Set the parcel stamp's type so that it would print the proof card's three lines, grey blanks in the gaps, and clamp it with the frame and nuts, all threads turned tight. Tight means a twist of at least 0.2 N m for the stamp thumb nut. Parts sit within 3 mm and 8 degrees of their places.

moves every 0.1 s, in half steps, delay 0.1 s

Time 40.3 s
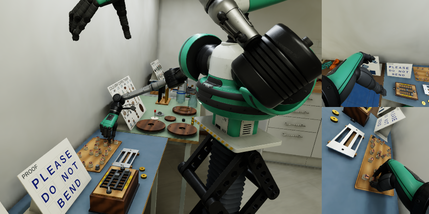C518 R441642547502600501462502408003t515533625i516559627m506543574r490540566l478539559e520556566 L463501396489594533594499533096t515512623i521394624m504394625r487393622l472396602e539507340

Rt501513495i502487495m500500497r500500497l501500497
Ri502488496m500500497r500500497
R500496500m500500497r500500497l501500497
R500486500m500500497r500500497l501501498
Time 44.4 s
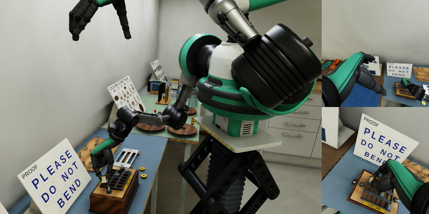C518 R457622433517594470404523518003t515534624i516559626m507545562r490543556l478542551e520591511 L463501396489594533594499533096t515512623i521394624m504394625r487393622l472396602e539507340

R500510500
R498506503
R495502506503500500500
R499502502513500503500
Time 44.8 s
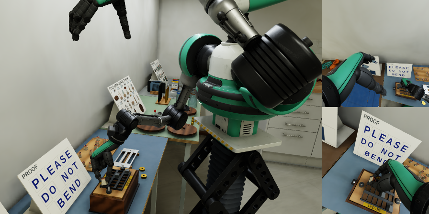C518 R456624433517594471404523518003t515534624i516559626m507545562r490543556l478542551e520592511 L463501396489594533594499533096t515512623i521394624m504394625r487393622l472396602e539507340

R503502492524500509500
R504502488528500512500e469490481
R506504489526500513500e462486490
R505506494520500511500e473490492
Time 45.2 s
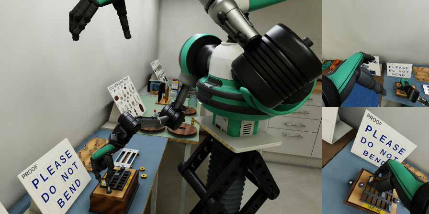C518 R456624432510599487403513521003t515534624i516559626m507545562r490543556l478542551e516590508 L463501396489594533594499533096t515512623i521394624m504394625r487393622l472396602e539507340

R504506495513500510500
R504502495t502512496
R501500498502500501500
hold
